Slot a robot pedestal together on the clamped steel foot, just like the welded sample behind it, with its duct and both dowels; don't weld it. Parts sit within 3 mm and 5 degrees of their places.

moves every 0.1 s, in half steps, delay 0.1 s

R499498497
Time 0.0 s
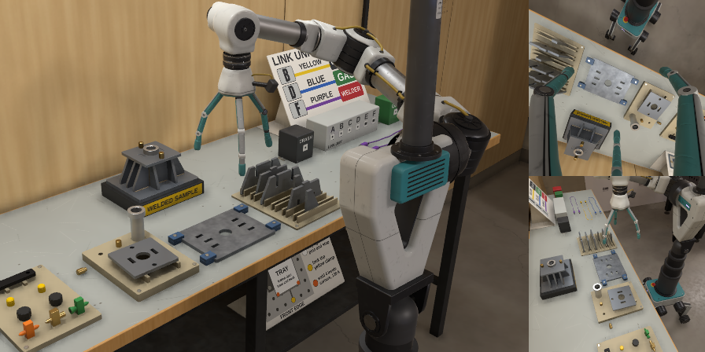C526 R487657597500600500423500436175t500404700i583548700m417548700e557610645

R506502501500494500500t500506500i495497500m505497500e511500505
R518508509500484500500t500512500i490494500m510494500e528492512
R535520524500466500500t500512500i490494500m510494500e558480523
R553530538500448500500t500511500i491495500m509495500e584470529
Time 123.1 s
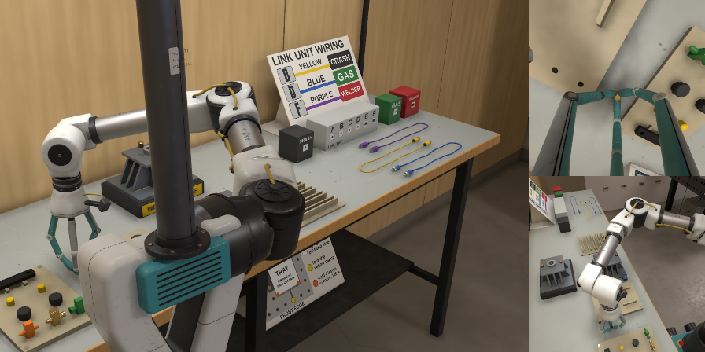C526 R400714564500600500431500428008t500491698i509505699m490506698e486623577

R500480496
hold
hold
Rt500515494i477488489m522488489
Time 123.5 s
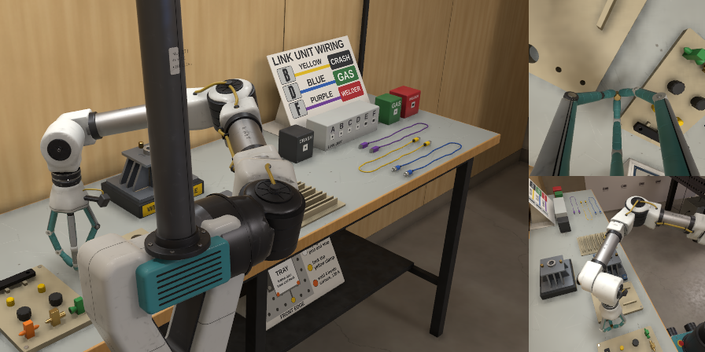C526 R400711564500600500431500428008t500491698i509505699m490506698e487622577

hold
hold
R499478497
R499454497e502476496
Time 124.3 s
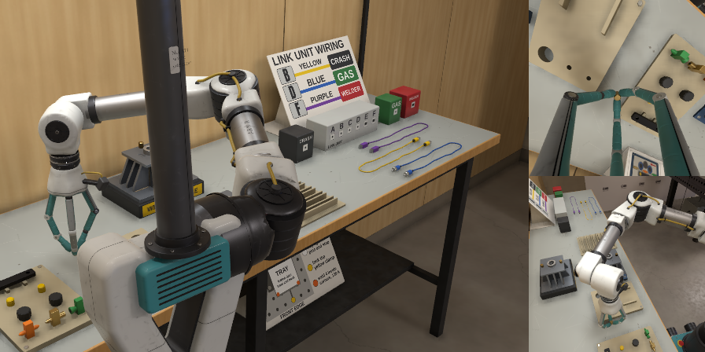C526 R400699564500600500431500428008t500491698i509506699m490506698e488617576

R577408557500516500500
R598438572501520498500
R613468582499524497500
R620484587499526497500e616508500
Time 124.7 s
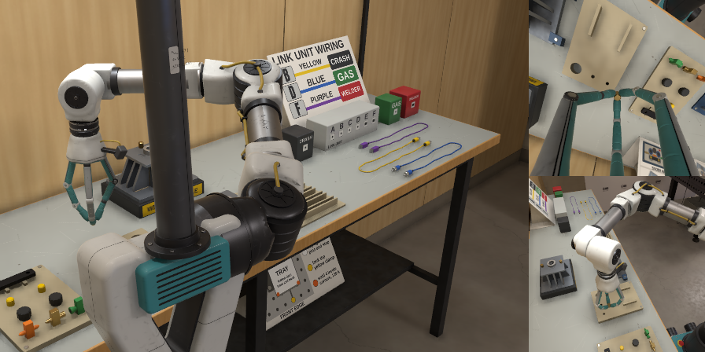C526 R412686573499600500425500434008t500491698i509506699m490506698e499611576

R621494588500526500500e621514496
R621496588500526500500e615514491
R621498588500526500500
R622498591501526498500
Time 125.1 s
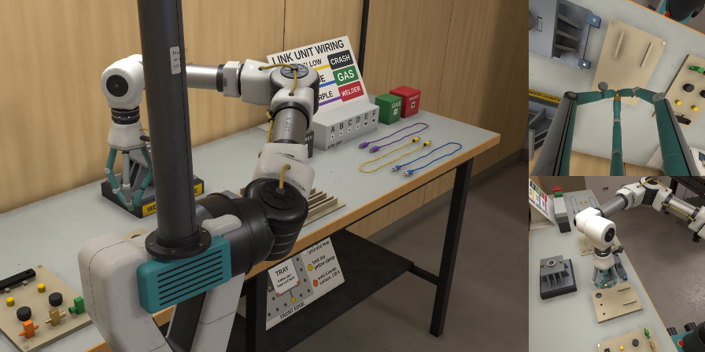C526 R431685587499600500416499445008t500491698i509506699m490506698e518613576

R622498591501528498500
R623498589501528498500
R621498588501526498500
R621500588501526498500
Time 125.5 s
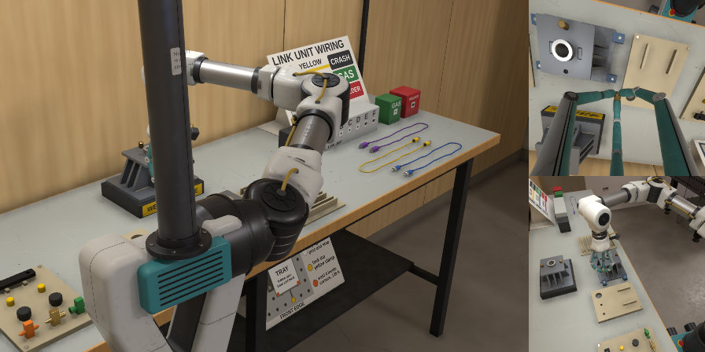C526 R452685603499600499408499460008t500491698i509506699m490506698e536617572

R616506585500524500500e562520480
R608514579500524500500
R582524559501518498500
R553530538501512498500
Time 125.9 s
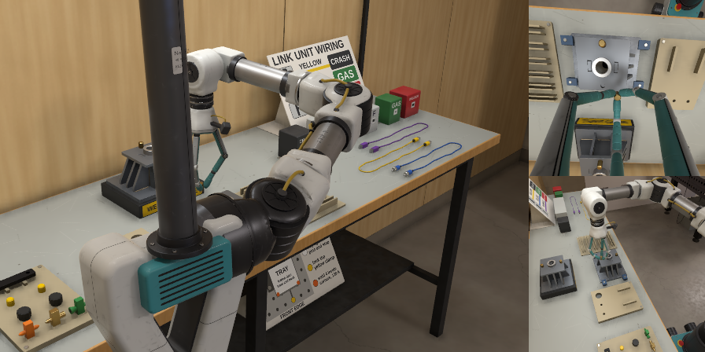C526 R468686615499600499405499470008t500491698i509506699m490506698e544620570

R527526518
hold
Rt500514495i476488488m523489489
hold
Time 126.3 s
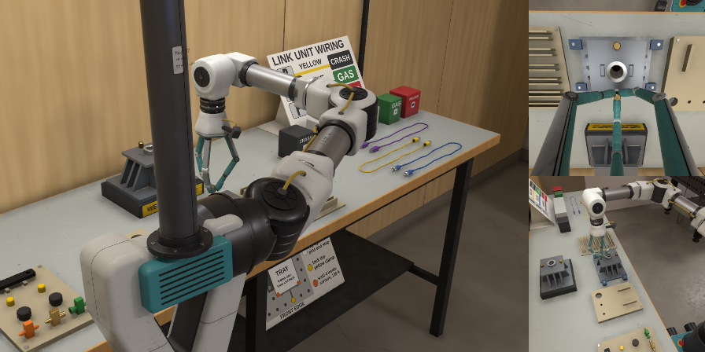C526 R473690619500600499403500474008t500491698i509506699m490506698e547622569

hold
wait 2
R499490497
R499486497
R499490497
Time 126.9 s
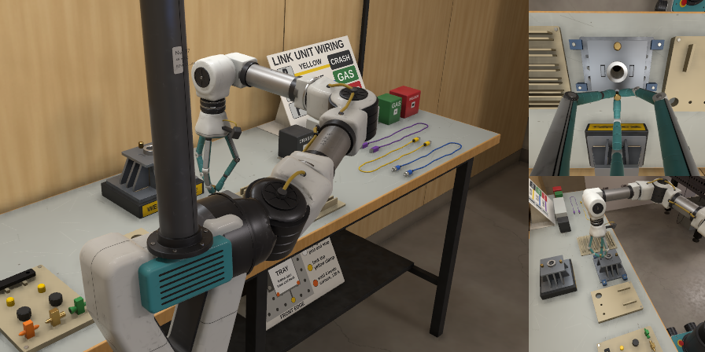C526 R473690619500600499403500474008t500491698i509506699m491506698e547622569

R499500497
R499506497
hold
hold
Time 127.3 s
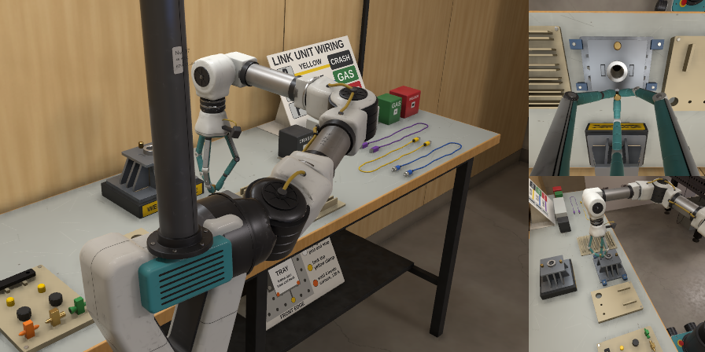C526 R473690619500600499403500474008t500491698i509506699m491506698e547622569

hold
R500496496
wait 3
R499504497
R500510496
R500516496
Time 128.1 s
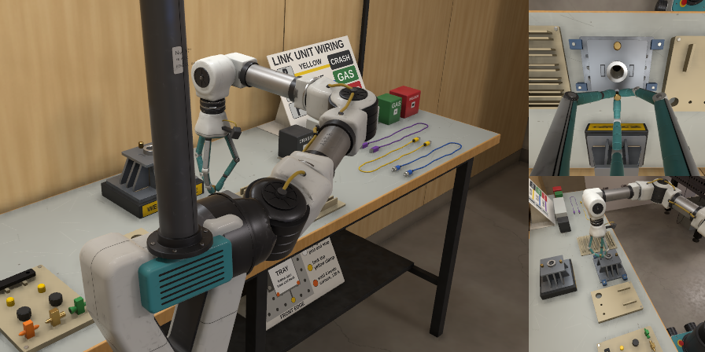C526 R473691619500600499403500474008t500491698i509506699m491506698e547622569

R500516496
R499516497502500501500
R499514497
R499510497
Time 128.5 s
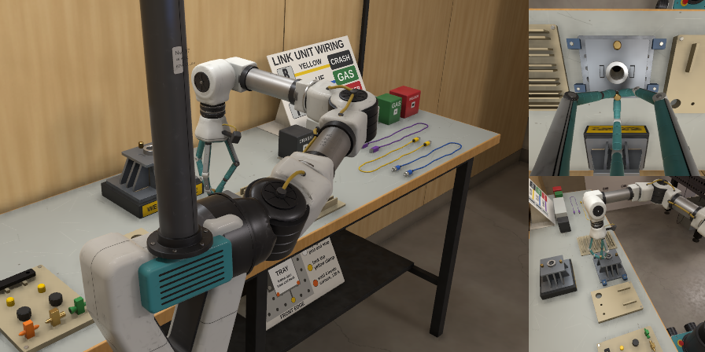C526 R473694619500600499403500474008t500491698i509506699m491506698e547623569

hold
hold
hold
hold
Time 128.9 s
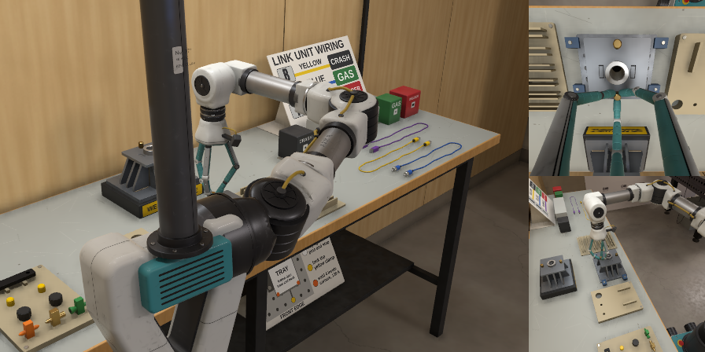C526 R473695619500600500403500474008t500491698i509506699m491506698e547623569

R500496496t500507498i487494495m512494495
R500494496t500501500i500500501m500500501
Rt500499500i501500500m499500500
R499492497t500500499i500500499m501500500
R499478497t500500499m500500499
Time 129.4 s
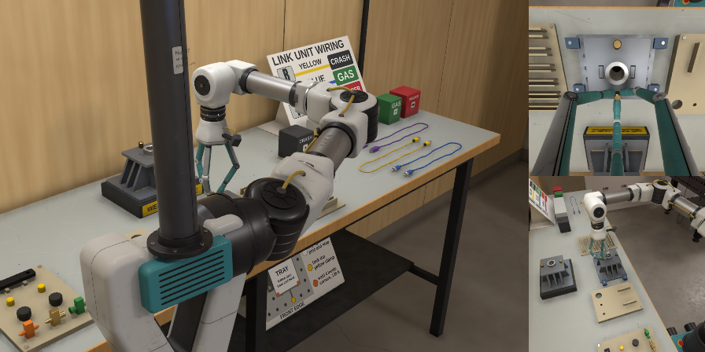C526 R473695619500600500403500474012t500489699i511507699m489507699e547623569

R499454497t500499500i500500499
R500418496t500492501i507504500m493504500
R500386496t500483501i514508500m486508500e489464499
R499366497t500481501i516509501m484509501
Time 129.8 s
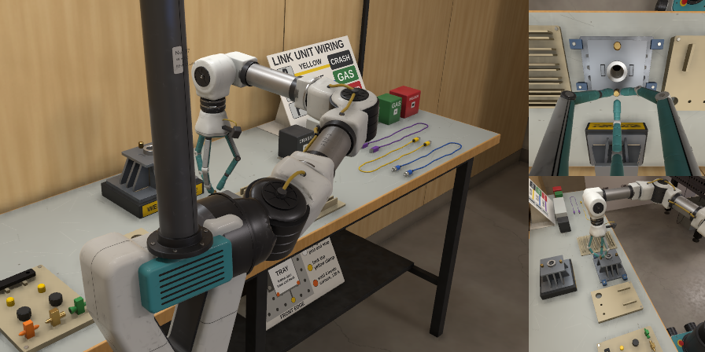C526 R473688619499600500403499474022t500483699i515509699m485509699e547622569

R499364497t500483501i515509501m485508501
R500384496t500489500
R500412496i505503500
R500444496
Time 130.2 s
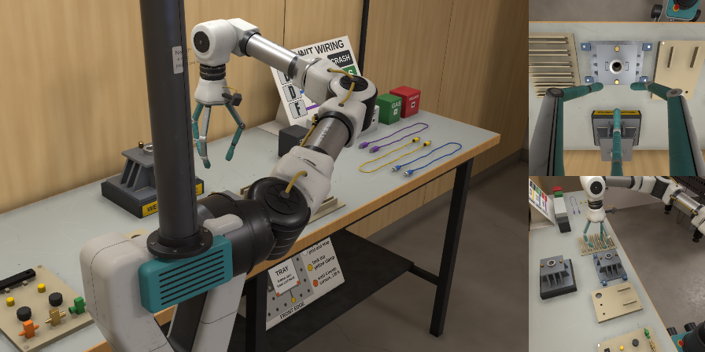C526 R473667619499600500403499474064t500461699i533519700m467519700e544615568

hold
hold
hold
hold
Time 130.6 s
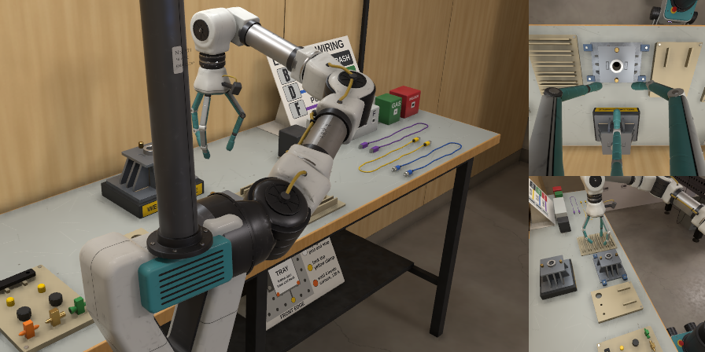C526 R472664619499600500403499474065t500461699i533520699m467519700e544613569

hold
hold
hold
hold
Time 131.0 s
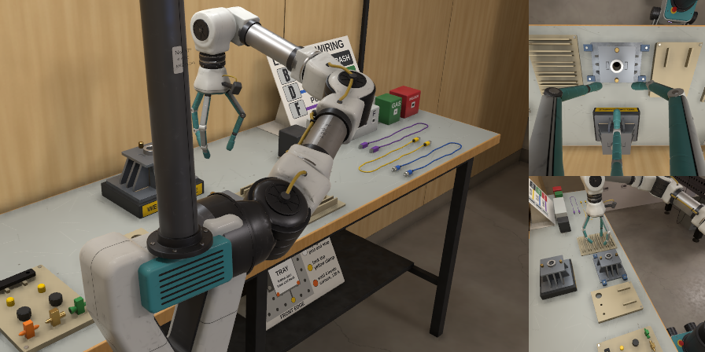C526 R473663619500600500403500474065t500461699i533520699m467519700e543613569

hold
hold
hold
hold
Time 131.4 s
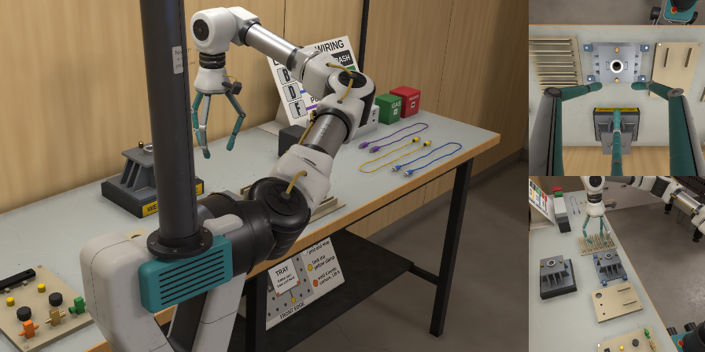C526 R473663619500600500403500474065t500461699i533520699m467519700e543613569

done
